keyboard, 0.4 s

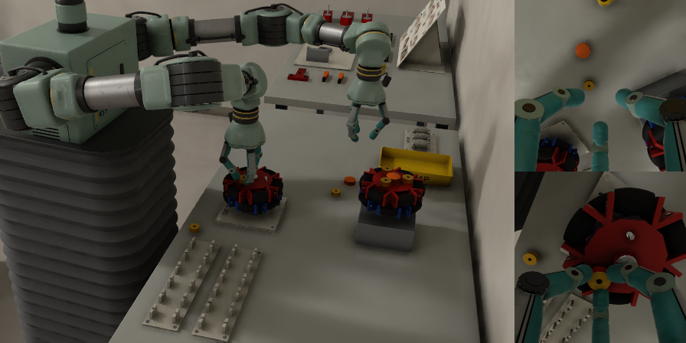R -14 714 1223, 0 100 0, 98 0 -17, 18, tips 0 -18 145, 14 8 145, -15 9 145. L 280 653 1347, 0 100 0, 98 0 -21, 38, tips 0 27 147, 23 -14 147, -24 -14 147. Base. Camera 1651, 1 50 87, 100 -2 0

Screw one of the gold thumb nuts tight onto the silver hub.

R> e51 x15 index 1 1 1 middle -2 0 1
